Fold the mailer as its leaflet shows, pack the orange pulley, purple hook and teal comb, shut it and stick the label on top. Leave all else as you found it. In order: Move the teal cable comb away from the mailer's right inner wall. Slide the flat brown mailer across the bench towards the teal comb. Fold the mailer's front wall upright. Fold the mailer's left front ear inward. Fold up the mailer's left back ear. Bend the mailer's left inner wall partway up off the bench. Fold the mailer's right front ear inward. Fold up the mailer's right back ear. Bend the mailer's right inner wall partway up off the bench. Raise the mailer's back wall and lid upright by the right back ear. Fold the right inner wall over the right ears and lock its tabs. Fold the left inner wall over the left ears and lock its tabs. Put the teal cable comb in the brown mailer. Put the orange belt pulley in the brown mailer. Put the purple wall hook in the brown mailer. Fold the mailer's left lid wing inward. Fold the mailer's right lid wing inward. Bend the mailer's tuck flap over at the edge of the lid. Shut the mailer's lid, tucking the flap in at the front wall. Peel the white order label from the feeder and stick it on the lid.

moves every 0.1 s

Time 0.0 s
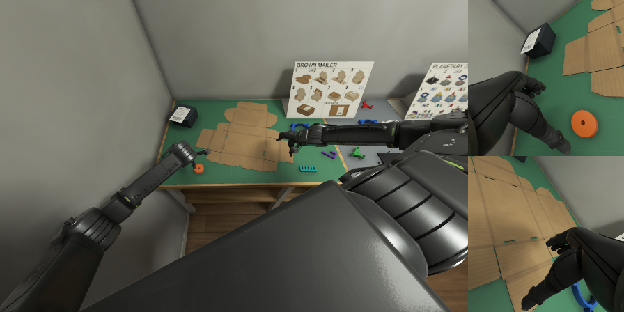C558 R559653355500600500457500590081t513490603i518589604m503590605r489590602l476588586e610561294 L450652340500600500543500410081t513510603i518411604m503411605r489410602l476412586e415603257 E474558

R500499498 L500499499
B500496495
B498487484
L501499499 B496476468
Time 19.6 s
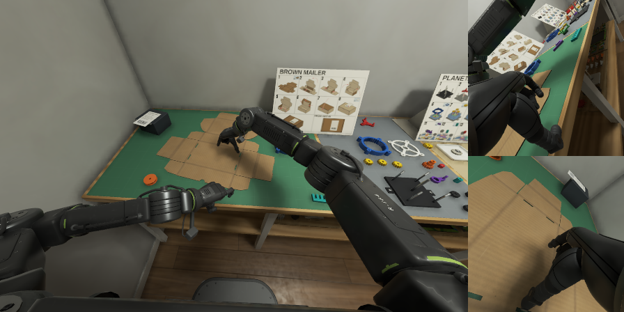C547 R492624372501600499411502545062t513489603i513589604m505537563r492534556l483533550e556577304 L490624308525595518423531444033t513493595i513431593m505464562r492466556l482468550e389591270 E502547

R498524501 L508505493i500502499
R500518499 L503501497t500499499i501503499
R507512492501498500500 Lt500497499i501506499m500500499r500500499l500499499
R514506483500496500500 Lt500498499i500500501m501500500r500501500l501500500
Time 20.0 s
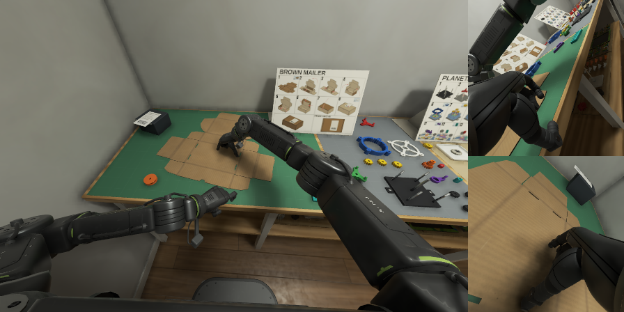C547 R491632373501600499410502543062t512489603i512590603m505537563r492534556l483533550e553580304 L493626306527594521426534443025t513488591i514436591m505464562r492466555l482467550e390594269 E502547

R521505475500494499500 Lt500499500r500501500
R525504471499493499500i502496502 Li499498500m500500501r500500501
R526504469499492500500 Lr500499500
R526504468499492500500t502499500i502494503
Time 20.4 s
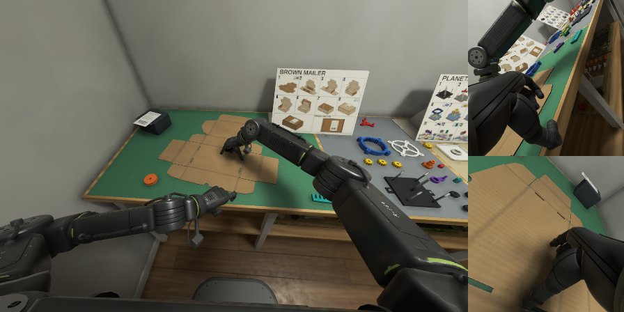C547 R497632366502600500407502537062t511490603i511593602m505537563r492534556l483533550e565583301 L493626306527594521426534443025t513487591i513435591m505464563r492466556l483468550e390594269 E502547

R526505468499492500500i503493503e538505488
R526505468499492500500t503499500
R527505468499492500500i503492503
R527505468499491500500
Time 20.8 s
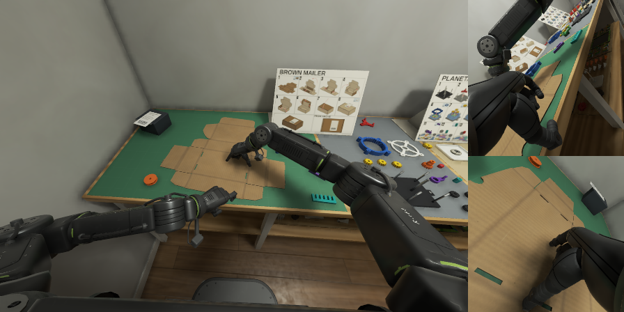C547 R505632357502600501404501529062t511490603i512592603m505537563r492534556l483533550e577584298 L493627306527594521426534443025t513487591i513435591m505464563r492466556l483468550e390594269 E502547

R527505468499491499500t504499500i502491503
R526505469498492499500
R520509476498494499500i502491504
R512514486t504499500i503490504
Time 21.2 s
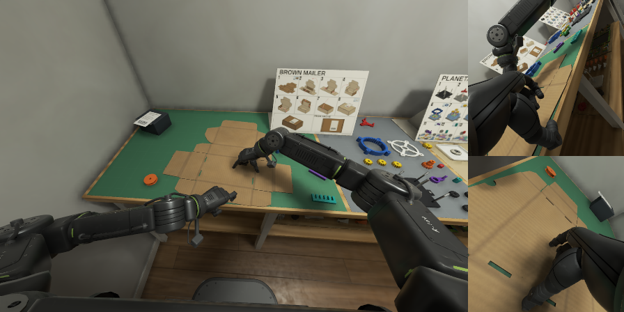C547 R512632348501600501402501521063t512489603i512592603m505537563r492534556l483533550e587585293 L493627306527594521426534443025t513487591i513435591m505464563r492466556l483468550e390594269 E502547

R506515493i503489504
Ri503489504
Rt505500500
Ri504488504
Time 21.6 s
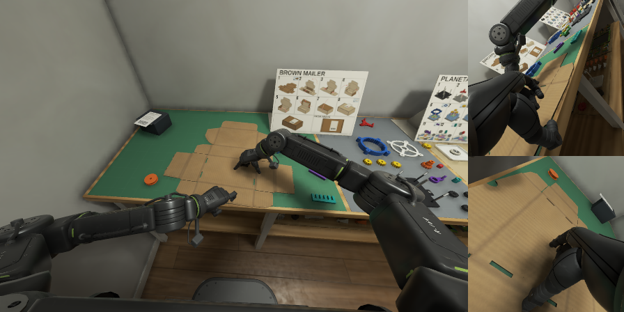C547 R512633348501600501402501520063t511489603i511591603m505537563r492534556l483533550e587586293 L493627307527594521426534443025t513487591i513435591m505464563r492466556l483468550e390594270 E502547

hold
Rt506501500i504487504
Rt508501501
Ri505486505
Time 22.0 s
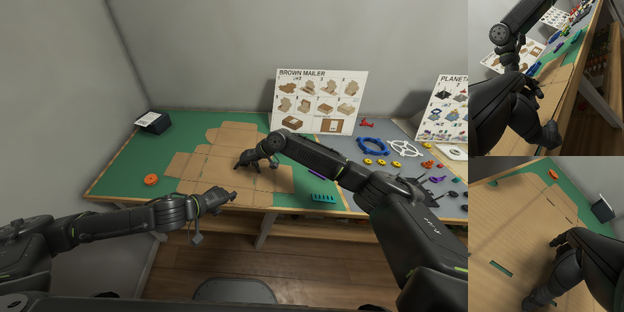C547 R512632348501600501402501519063t512489603i512592603m505537563r492534556l483533550e587586293 L493627307527594521426534443025t513487591i513435591m505464563r492466556l483468550e390594270 E502547

Ri505485505 L502500501
Rt507501501 L503500501
Ri504485505
Rt506502501i504485505
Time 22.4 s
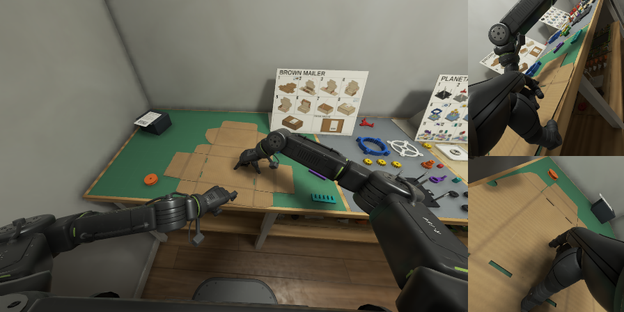C547 R512632348501600501402501520063t512488603i512590603m505537563r492534556l483533550e587586293 L494627307527594521426534443025t513487591i513435591m505464563r492466556l483468550e390594270 E502547

Ri504484505
hold
Ri505484505
Rt507503501 L498496504500501501500t499504501i499495501
L491486512499503502500t499510506i499489507
Ri505483505 L481481523498506505500t500512511i500486513
Rt507504502 L471485535497509507500t501511511
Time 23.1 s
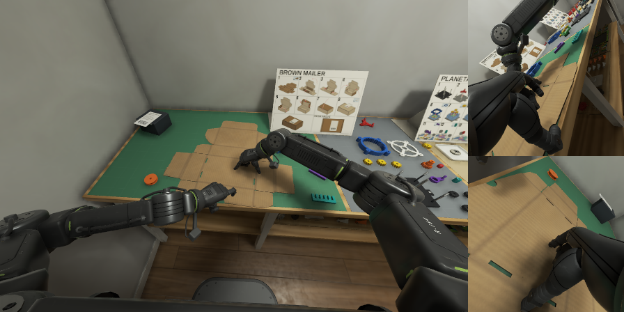C547 R512632348501600501402501520063t513488603i513590603m505537563r492534556l483533550e587586293 L491624310526595519423532444040t513496597i512423600m505464563r492466556l483468550e389590272 E502547

L464492544496511508500t500507507
Ri504482505 L459497550496512509500i500500501
R504513495 L457498552496512509500
R504508495 L457498552496512509500
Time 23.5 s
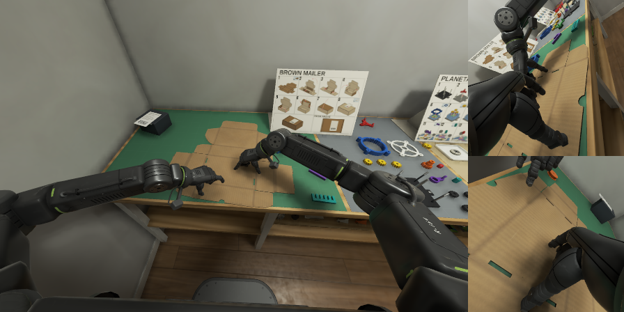C547 R512632348501600501402500520063t513488603i513590603m505537563r492534556l483533550e587586293 L478623324518598512414522454048t513502604i513419604m505464563r492466556l483468550e384576275 E502547

R504502495t506505502 L457499552495513509500
R504497496 L458499551495513509500
R501494499499501499500 L458499550496514509500
R495494507499504499500 L458499549496514509500
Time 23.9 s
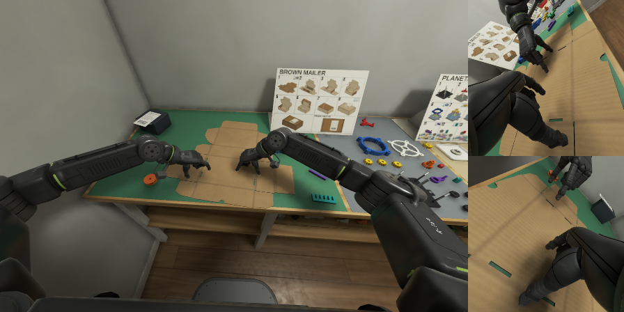C547 R513631347501600500402501520054t518492604i516581607m505537563r492534556l483533550e588585292 L463623340509599505407510465048t513502604i513419604m505464563r492466556l483468550e386571279 E502547

R488496515500507499500t498499499i502492501 L460502546496514509500
R483497521500509499500t495497499i499499500 L464508541496512508500
R482498522500510499500i499506499 L471515533497510507500
R486501517500508500500t497498499i498511497 L481522521
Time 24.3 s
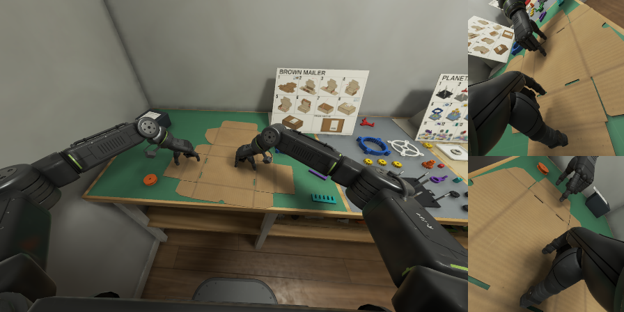C547 R508630352502600499404502528052t514490604i516573608m505537563r492534556l483533550e582584295 L451625354501600500402501479048t513502604i513419604m505464563r492466556l483468550e393572287 E502547

R491505511501505500500i497513497 L490525510
R496508505501503500500i497511497 L497522503
R499510501i498510497 L499517500
R500510500i498508497 L501511500
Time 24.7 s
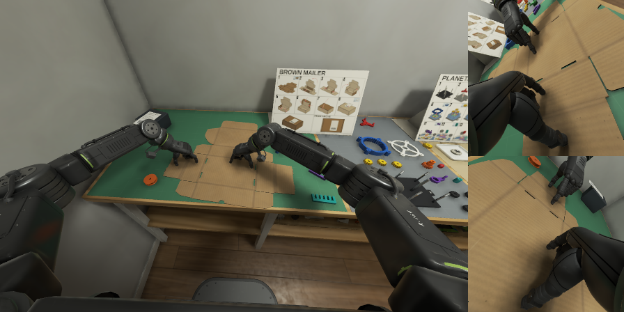C547 R506632356502600499405502532059t513490603i514585605m505537563r492534556l483533550e579585297 L448631357499600500402499481048t513503604i513420604m505464563r492466556l483468550e396575289 E502547

R500510500 L501511498
R501509499499499499500i499507497 L502511496
R502508497499498499500 L503511492499498502500i501499501
R504508494499497498500i500505498 L505511486499497502500t501498500i501498501
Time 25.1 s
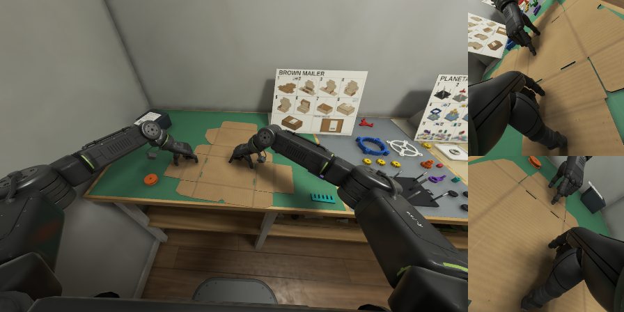C547 R506632356501600500405501532061t513490603i512589604m505537563r492534556l483533550e578586297 L449632358500600501402500480049t511504604i511421604m505464563r492466556l483468550e395576290 E502547

R507508492499496498500 L507511481499496502500i502498501e490498492
R509508490499495499500t500499500 L509511477499496502500t503498500i504498501
R510507488499494500500i503502500 L510510476498495502500t506497500i505500501
R512507488500494501500t502497499 L511510475498495501500t509496500i506503501
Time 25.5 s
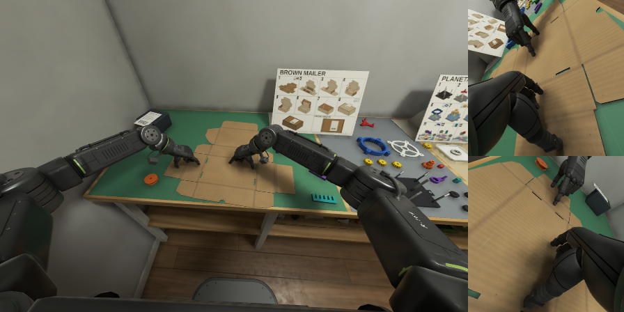C547 R508632354503600500404503527062t510492603i511595601m505537563r492534556l483533550e581585296 L451632352499600501403500475052t505504603i509414604m505464563r492466556l483468550e392574286 E502547

R512507488500495501500t504497499i504497502e512501494 L511509475498495501500t512496501
R512507488500495501500i503495502 L510509475498496501500t513497501i507507502
R512508489499496501500t508493498i502495502 L509509477498496500500t513497501i506508502
R510508490499496501500t509493498i501494502 L508510480498497500500t511497501i504510502
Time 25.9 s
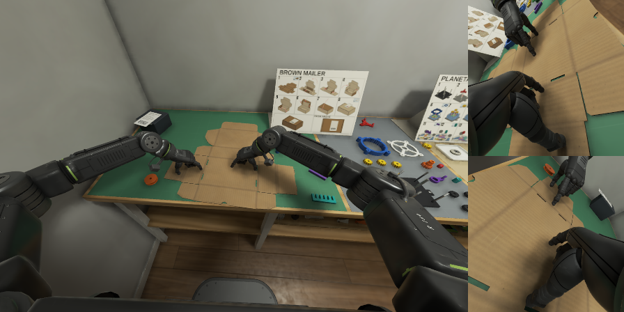C547 R510632350503600500402503522059t509494603i515593602m505537563r492534556l483533550e584585295 L453632346499600501404499470051t511502603i514413604m505464563r492466556l483468550e389573283 E502547

R508508493499497501500t509495499i500494503 L506508484499497500500t509497501i503511502
R505510496t509496500i499493503 L503504489t510497501i503511502
R504512497t509497500i499492503 L502497493i503511502
R504514498t510497500i499492503 L501487495t508496500i502512502
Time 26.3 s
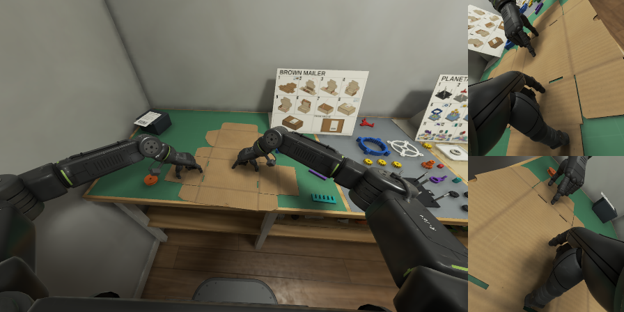C547 R511632349503600500402503519059t510493603i514592603m505537563r492534556l483533550e585585294 L455631342499600500405499468049t517502604i515417604m505464563r492466556l483468550e387573281 E502547

R505516498t510499500i499492503 L501480497
Rt511500500i499491503 L502482499t495501500i499501500
Rt511500500 L502489500t492503500i497495499
Rt512500500i500491503 Li497493499
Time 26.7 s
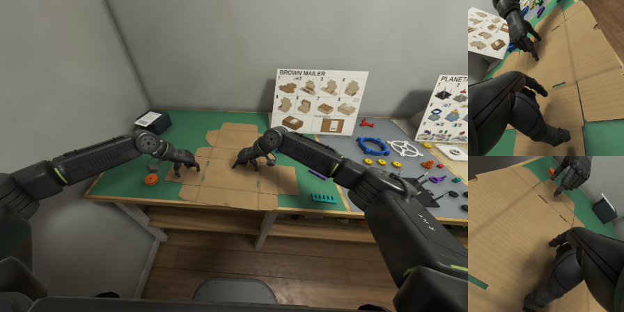C547 R511632350503600500402503518059t511493603i513592603m505537563r492534556l483533550e585585295 L455626342499600500405499468044t516501604i514424605m505464563r492466556l483468550e387571281 E502547

Ri499490503
Rt512500500
Ri499489504
Ri499488504
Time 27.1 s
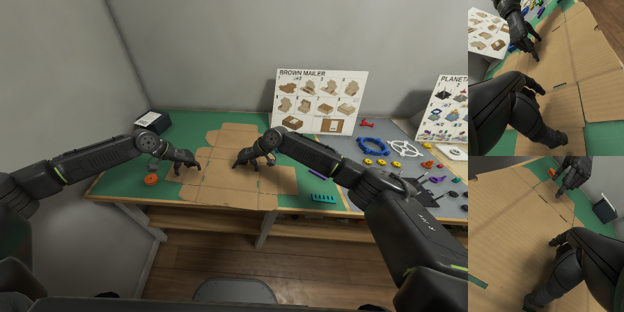C547 R511632350503600500402503518059t511493603i513591603m505537563r492534556l483533550e585585295 L455626342499600500405499468048t513502604i512419605m505464563r492466556l483468550e387571281 E502547

Rt511500500
Ri500488504
Ri499487504
Rt510501500
hold
Rt509500500i499487504
Ri499486504
Ri500486504
Ri500486504
Rt509501500i500485504
hold
Rt508501500
Ri500484504
hold
Ri500483505
hold
Ri500482505
hold
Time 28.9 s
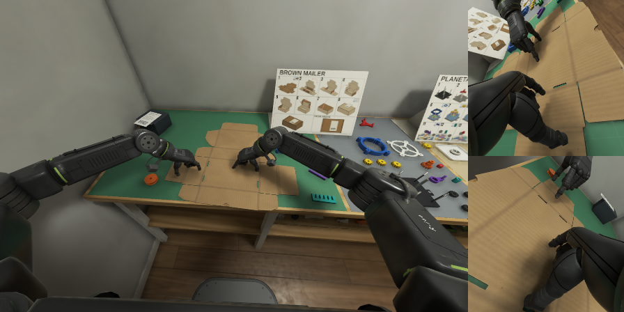C547 R511632350502600500402502518059t511492602i513591603m505537563r492534556l483533550e585585295 L455626342499600500405499468048t513502604i512419605m505464563r492466556l483468550e387571281 E502547

Ri500482505
Rt507501501
hold
hold
hold
Ri500483504
hold
Ri500482504
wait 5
Rt507501500
hold
Ri500481504
hold
hold
hold
Ri501480505
hold
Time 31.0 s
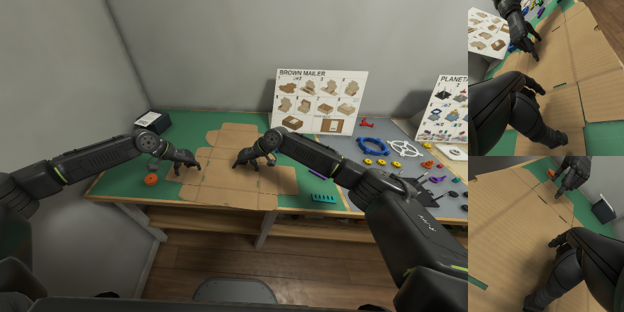C547 R511632350501600500402501519059t510492602i513590603m505537563r492534556l483533550e585585295 L455626342499600500405499468048t513502604i512419605m505464563r492466556l483468550e387571281 E502547

hold
hold
Ri500480504
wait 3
Rt506501500
L501500502
R505511498t506501501 L502499518500502497500
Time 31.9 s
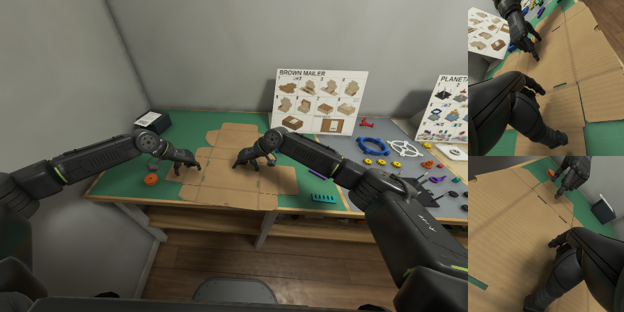C547 R511632350501600500402501519059t511492602i513590604m505537563r492534556l483533550e585585295 L455626342499600500405499468048t513502604i512419605m505464563r492466556l483468550e387571281 E502547

R505504498 L503498538502503493500
R505498498 L504497556503505490500
R505492498 L505496564504505488500e538513536
R504491497 L504496567504506488500e548512540
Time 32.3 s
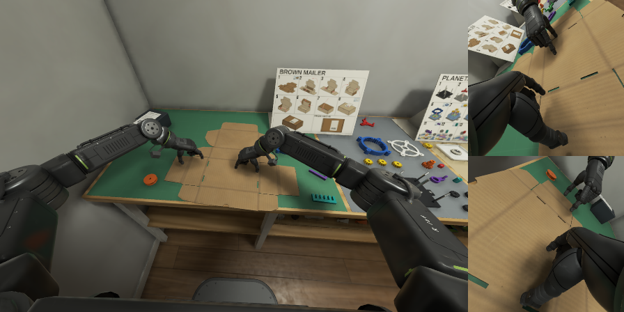C547 R511631349501600499402501519052t516493603i512577607m505537563r492534556l483533550e585584293 L456625359510600501404510473048t513502604i512419605m505464563r492466556l483468550e394574287 E502547

Rt498498500i501489502 L504496566504506488500e558510541
Rt497497501i501504500 L503504550504504490500e553510535
Rt497497500i500515497 L503514530
R501499497i499516496 L502518512502501497500
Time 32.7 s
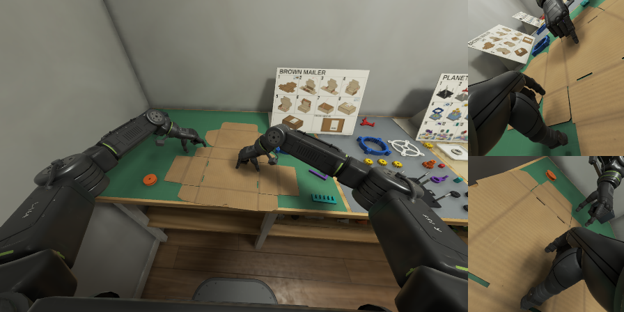C547 R511629348502600499402502519057t513489603i513580607m505537563r492534556l483533550e586583293 L457627374520598504405520478048t513502604i512419605m505464563r492466556l483468550e409577298 E502547

L500517502
R500500497i500507498 L500511495
L500506491
R500500498 L499504487
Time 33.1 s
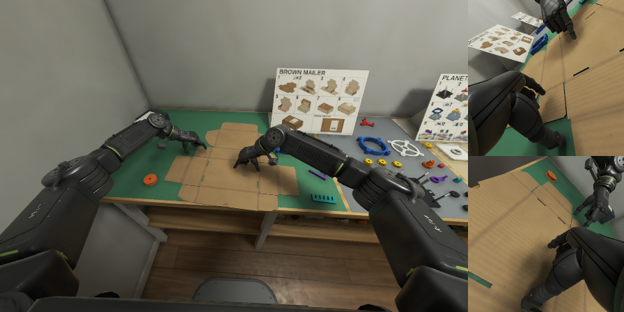C547 R511629348502600499402502519061t513489603i513588604m505537563r492534556l483533550e586584293 L457630374520598504405521479047t509501604i512419605m505464563r492466556l483468550e411579298 E502547

R500500498 L499504484
R500500498 L500504483
L501504482t506503501
R500500498 L501503482t508503501
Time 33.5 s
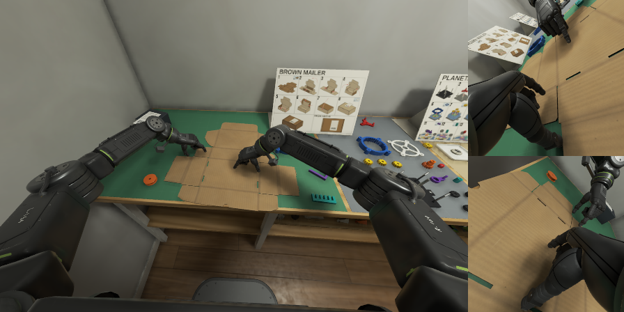C547 R511629347502600499402502519061t513489603i513589604m505537563r492534556l483533550e586584293 L457630369519598505404520479047t506501604i512419605m505464563r492466556l483468550e406580295 E502547

R500500498 L501503482t509503500
R500500498 L501504481t511503500
R500500498 L501503482t512502500
R500503498 L501501486t513502500
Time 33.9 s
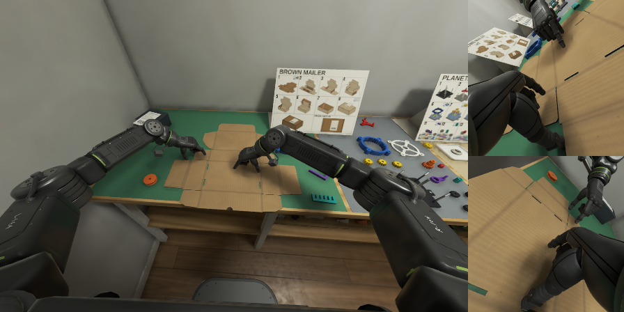C547 R511630347502600499402502519061t513489603i513589604m505537563r492534556l483533550e586584293 L457630364519598505404520479048t510503604i512419605m505464563r492466556l483468550e401580291 E502547

R500506498 L501499492
R500509499 L501496497t510501500
R500511499 L501492500t506500500
R500513499 L502483501t502500500
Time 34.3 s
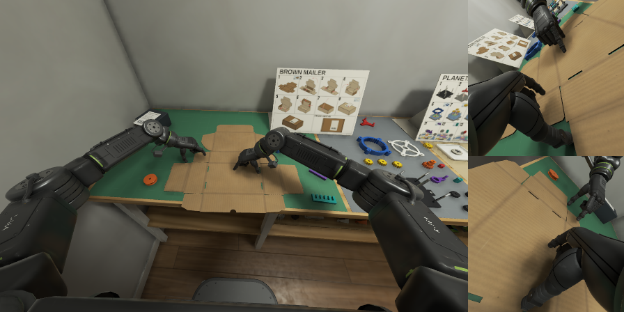C547 R511632347501600499402502519061t513489603i513589604m505537563r492534556l483533550e586585293 L457628363520598504404521479050t520504604i512419605m505464563r492466556l483468550e400580290 E502547

R501515499 L504473500t501499500
R501516499 L504475500t496499500e497487502
Lt493499500
L501494501
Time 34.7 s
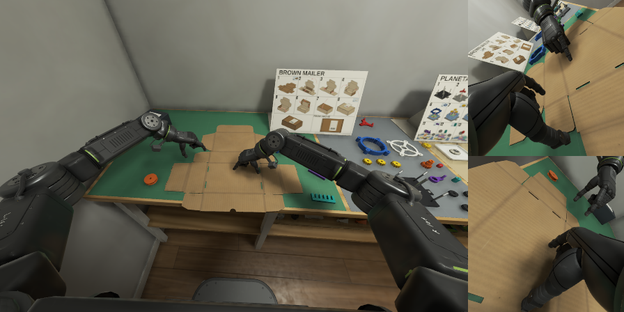C547 R511632348500600500402500519063t512488603i512590604m505537563r492534556l483533550e586586294 L458622364520598505405521479049t517503604i512419605m505464563r492466556l483468550e399577292 E502547

Rt501502501
hold
Lt499500500
hold
Rt500503501
Rt501503501 L499501502
hold
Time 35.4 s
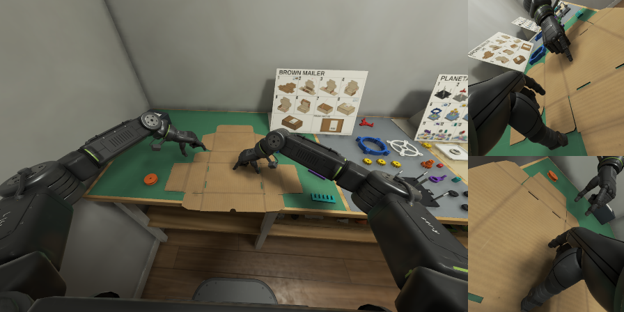C547 R511632348500600500402500519063t513488603i513589604m505537563r492534556l483533550e586586294 L458621365520598505405521478049t513503604i512419605m505464563r492466556l483468550e399576293 E502547

Rt501504501
Ri501499500
hold
Ri500498501
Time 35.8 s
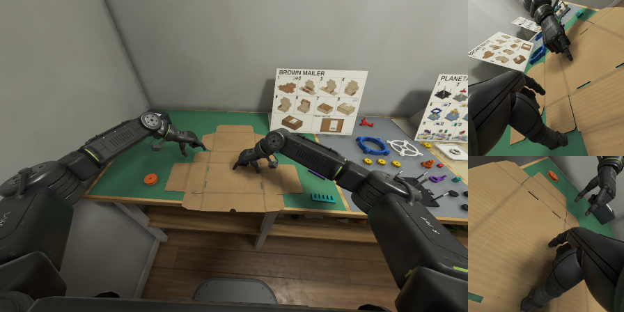C547 R511632348500600500402500519063t513488602i513590603m505537563r492534556l483533550e586586294 L458621365520598504405521478049t513503604i512419605m505464563r492466556l483468550e399576293 E502547

Rt500505501
hold
Rt500506502i500497501
R500515499 L504501494500498500500t500497498i500504495
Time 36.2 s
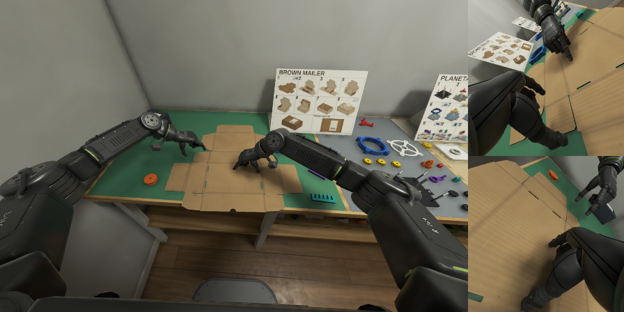C547 R511632348500600500402500519063t513488603i513590603m505537563r492534556l483533550e586586294 L458621365520598505405521478048t513502604i512420604m505464563r492466556l483468550e399576293 E502547

Rt501506501 L514503477501495499500t500492492i500510488
Rt501507501 L525505459501491498500t500488488i500511488
L532506446502488496500t500489489i501509492
Ri501496502 L536506440502487495500t500496494i501503497
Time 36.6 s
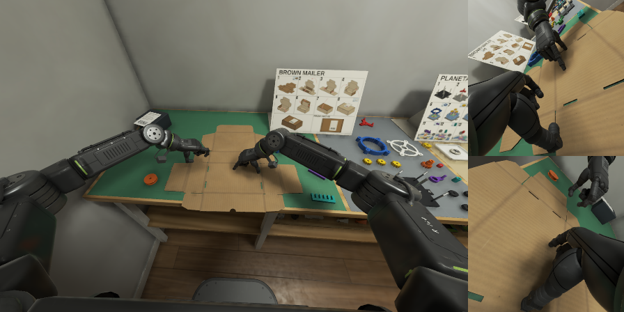C547 R511632348501600500402501519063t513488602i513591603m505537563r492534556l483533550e586586294 L465623353521597509408522469028t513489592i513433592m505464563r492466556l483468550e392576286 E502547

L537506438502486495500t500498498i500502499
Rt501506501i501495502 L538505438501487495500t500497499i500502499
L538505437501487494500t500494499i500504499m500500498r500500498l500499499
Rt500506501 L539505437501488494500t500499500i500501500m500500499r500501500l500499500
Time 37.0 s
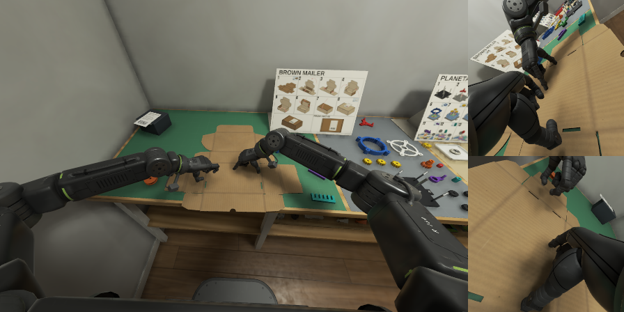C547 R511632348501600500402501519063t513488602i513590603m505537563r492534556l483533550e586586294 L477625333523596514414527456023t513485590i514436591m505464562r492466555l482467550e386576279 E502547

Ri500495502 L539505437501487494500i500499501
L539504439502487495500m500500501r500500501l500500501
Ri501494502 L538504441502486495500
L532502449503487495500
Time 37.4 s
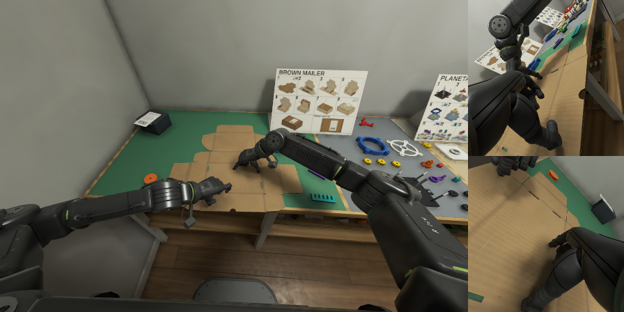C547 R511632348500600500402500519063t512488602i512590603m505537563r492534556l483533550e586586294 L489627313525595519422531446025t513487591i513435592m505464562r492466556l482467550e387587273 E502547

L521501467502490496500
L510500484
Ri501493503
Rt501506502
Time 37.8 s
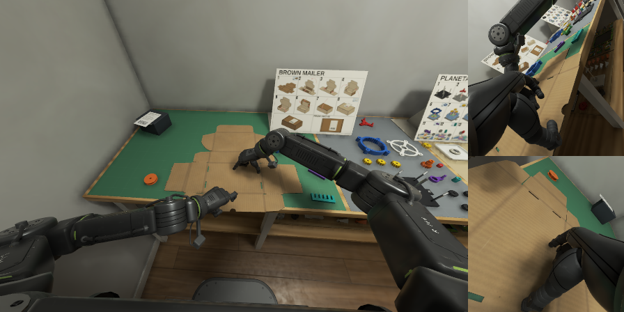C547 R511632348501600500402501519063t512488602i512590603m505537563r492534556l483533550e586586294 L493627306526594522427534441025t513487591i513435592m505464562r492466556l482467550e390596270 E502547

Ri501492503
hold
Rt501507501
hold
hold
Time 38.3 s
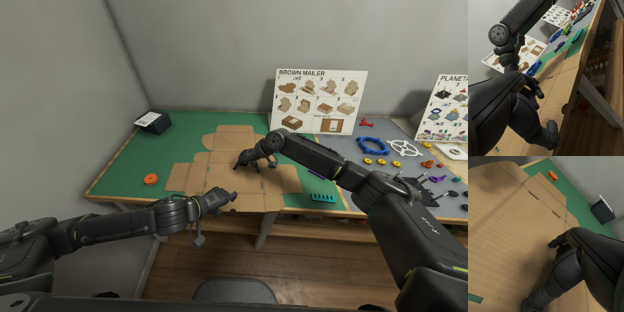C547 R511632348500600500402500519064t512487602i513589604m505537563r492534556l483533550e586586294 L493627306526594522427534441025t513487591i513435592m505464562r492466556l482467550e390596270 E502547

Rt501507502
hold
Rt501507502
Rt501508502
Ri502493503
Rt502507502
Ri502492503
Rt501507502
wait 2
Rt501507501
L500502501
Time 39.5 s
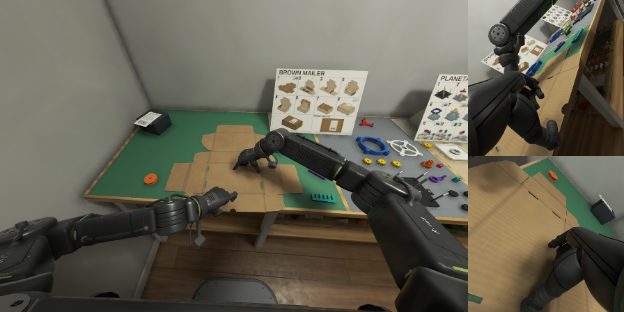C547 R511632348500600500402500519063t513487602i513589604m505537563r492534556l483533550e586586294 L493627306526594522427534441025t513487591i513435592m505464562r492466556l482467550e390596270 E502547

L500510502500500499500
L500520503501500498500
L500527503502500498500
L500527503502500498500
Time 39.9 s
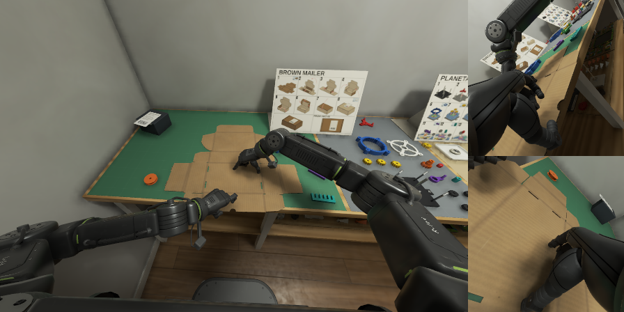C547 R511632348500600500402500519063t513487602i513590604m505537563r492534556l483533550e586586294 L493631307528593523428536441025t513487591i513435592m505464562r492466556l482467550e390598268 E502547

Ri501491503 L499520506
L500509510e501499503
L500497511499499501500
Rt501507502 L501487513497498503500
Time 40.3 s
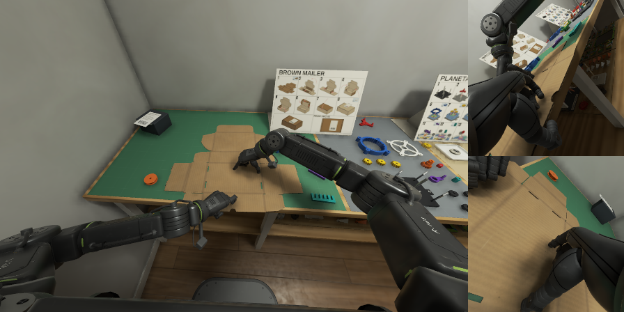C547 R511632348500600500402500519064t513487602i513590604m505537563r492534556l483533550e586586294 L493636309529593524428537441025t513487591i513435592m505464562r492466556l482467550e391599267 E502547

L502479516495496505500
L503474519493495507500t500499500
Ri501491503 L501469521492494509500
Rt501508502 L499466524491494510500t498497499
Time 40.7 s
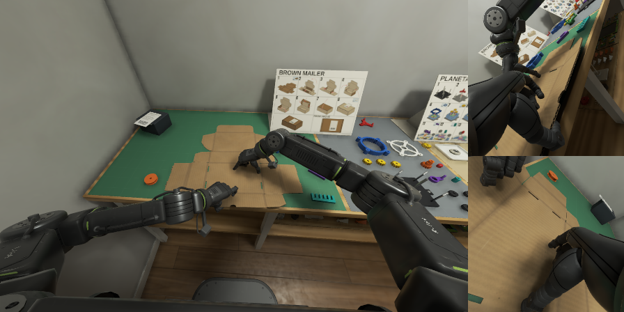C547 R511632348500600500402500519064t512487602i512589604m505537563r492534556l483533550e586586294 L494629314522596519429529436028t516489592i513435592m505464562r492466556l482467550e394596276 E502547

L495469530492496509500t497496498
Ri502491503 L492477535492498508500t496496498
L488490541493500508500
L485502543493500507500t496497498
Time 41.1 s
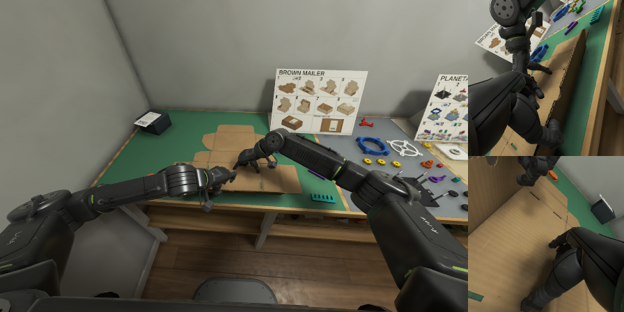C547 R511632348501600500402500520063t513488602i511589603m505537563r492534556l483533550e585586294 L492621323512599511429516431025t515487591i513435592m505464562r492466556l482467550e397589284 E502547

Rt500506501 L484512541493500507500
Ri504490503 L483517537493500507500
L484520533493500507500
Ri505489503 L485519528494500506500t496499500
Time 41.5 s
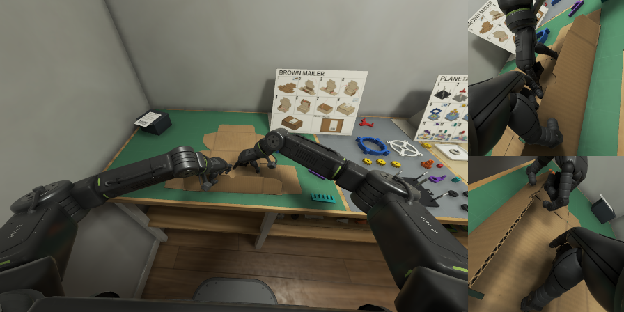C547 R511632348501600500402501520063t513489602i511591603m505537563r492534556l483533550e585586294 L487625334504600503428505430024t515486589i513435592m505464562r492466556l482467550e399587288 E502547

L488515519
Ri505488504 L488507507499500502500t496500500
Rt500506501i505487504 L482498488504500497500t493500500
L473492471508500493500t491500500e461491464
